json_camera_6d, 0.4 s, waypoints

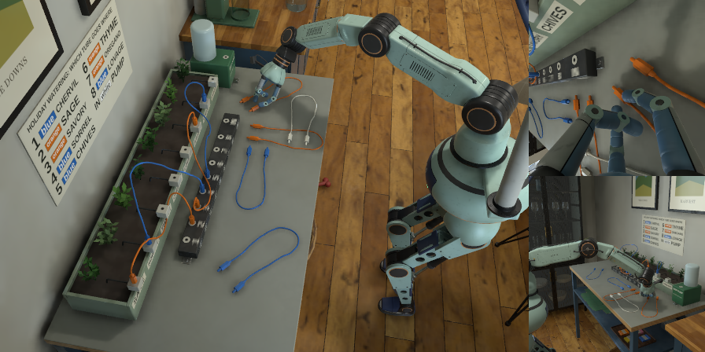R -26 -274 1798, -52 79 32, 59 6 80, 25, tips 0 26 109, 15 9 146, -15 8 147. Base. Camera 2072, 1 -64 -77
{"arm": {"position": [-0.026, -0.274, 1.798], "rotation": [-0.616, -0.606, 0.503, 0.592, 0.064, 0.803], "gripper": 0.025, "thumb": [0.000, 0.026, 0.109], "index": [0.015, 0.009, 0.146], "middle": [-0.015, 0.008, 0.147]}, "base": [0.000, 0.000, 0.000]}

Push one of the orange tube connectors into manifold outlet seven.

{"arm": {"position": [-0.029, -0.269, 1.800], "rotation": [-0.613, -0.608, 0.504, 0.594, 0.066, 0.802], "gripper": 0.025, "thumb": [0.000, 0.026, 0.109], "index": [0.015, 0.009, 0.146], "middle": [-0.015, 0.008, 0.146]}, "base": [0.000, 0.000, 0.000]}
